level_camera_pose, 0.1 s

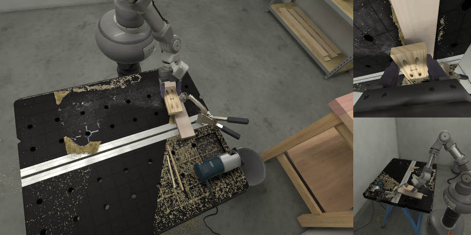R 92 761 536, 12 88 -46, 96 1 27, 63. Camera 823, 14 87 47, 99 -16 0
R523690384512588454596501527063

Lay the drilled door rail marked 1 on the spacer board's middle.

R529691386514588455595500530053
